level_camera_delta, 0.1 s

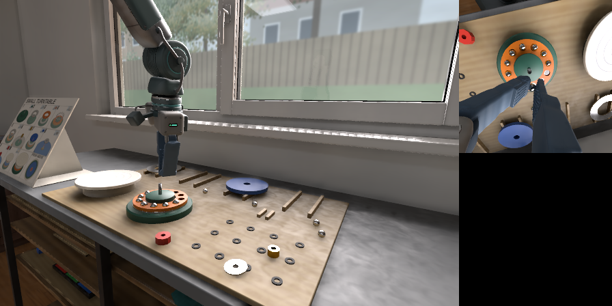R -147 155 550, -6 99 12, -46 -13 88, 11. Camera 251, 1 19 98, 100 -3 0

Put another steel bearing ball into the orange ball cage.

R472503523496500498498
